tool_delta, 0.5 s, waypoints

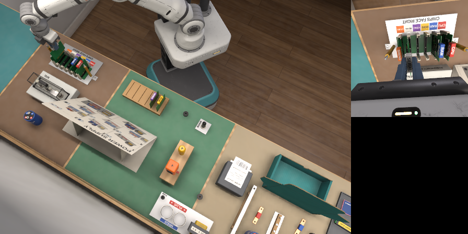R -573 1102 710, -1 100 0, 87 0 -49, 11. Base. Camera 2080, 0 95 31, 100 0 0

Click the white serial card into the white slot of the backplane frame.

R497501525500500500489 B500500500
